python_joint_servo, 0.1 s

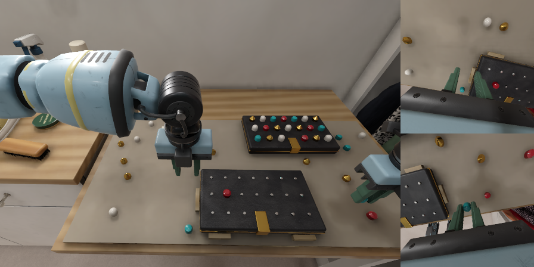R joints 68 76 -39 130 -93 101 -130, 363 -358 95, 0 1 -100, -1 -100 -1, 18. L joints 124 19 -101 106 -83 80 -95, 432 32 93, 0 0 -100, -2 -100 0, 34. Torso joints 427. Base. Head 0 46. Camera 184 0 477, 70 0 -72, 0 -100 0
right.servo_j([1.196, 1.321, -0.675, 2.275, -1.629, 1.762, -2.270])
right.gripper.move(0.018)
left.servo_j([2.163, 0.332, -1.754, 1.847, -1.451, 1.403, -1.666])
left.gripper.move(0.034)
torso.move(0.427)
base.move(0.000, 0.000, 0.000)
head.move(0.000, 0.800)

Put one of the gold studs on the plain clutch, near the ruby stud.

right.servo_j([1.250, 1.227, -0.712, 2.278, -1.645, 1.824, -2.203])
right.gripper.move(0.000)
left.servo_j([2.170, 0.452, -1.771, 1.863, -1.454, 1.410, -1.771])
